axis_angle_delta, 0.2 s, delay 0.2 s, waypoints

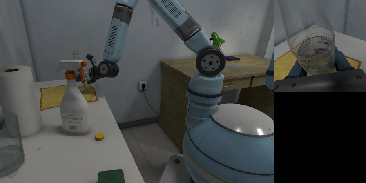R 816 245 67, 94 8 -34, 9 -100 0, 60. Camera 103 982 419, 38 -83 -40, -91 -42 2

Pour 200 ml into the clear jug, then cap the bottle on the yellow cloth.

position: -0.1 0.0 -0.2; rotation: 0.10 0.05 -0.99 0.8; gripper: 5.4
